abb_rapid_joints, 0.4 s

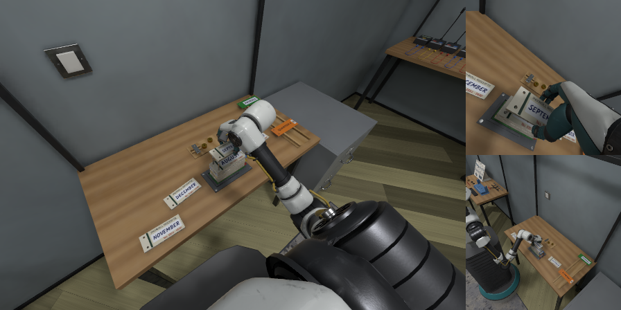R joints 11 28 125 27 -92 12, 463 -293 154, 0 0 -100, 100 7 0, 51, tips 14 12 124, 24 79 125, 6 79 125, -10 43 56, -22 42 51. Torso joints 360. Base. Head -34 49. Camera 79 -32 660, 52 -38 -77, -56 -83 3
MoveAbsJ [11.0,27.6,124.6,27.1,-92.5,12.3], vmax, fine, tool0;
g_MoveTo 51.5;
Set_thumb [14.0,12.4,124.5];
Set_index [24.4,78.6,125.2];
Set_middle [6.5,79.1,125.3];
Set_ring [-10.3,42.9,55.8];
Set_little [-22.0,42.2,50.6];
Set_torso [359.9];
Set_base [0.0,0.0,0.0];
Set_head [-34.3,48.6];

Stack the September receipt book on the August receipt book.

MoveAbsJ [9.6,33.4,123.4,31.6,-88.4,14.6], vmax, fine, tool0;
g_MoveTo 36.5;
Set_thumb [14.5,24.3,123.4];
Set_index [23.9,72.8,124.5];
Set_middle [6.2,74.0,124.8];
Set_ring [-10.5,42.7,56.1];
Set_little [-21.6,42.2,50.5];
Set_head [-34.2,48.6];
